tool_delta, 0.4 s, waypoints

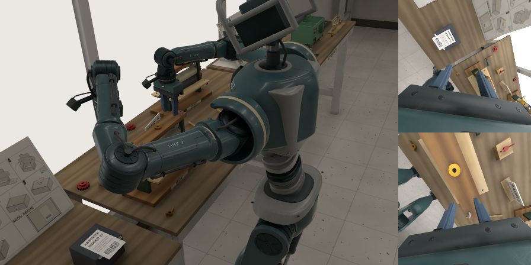R -147 720 1380, 0 100 1, -73 -1 68, 42. L -296 592 989, -21 97 13, -32 -19 93, 58. Base. Camera 986, -3 51 86, 100 5 0

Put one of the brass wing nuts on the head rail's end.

R356510501501500549496 L500500500 B500500500
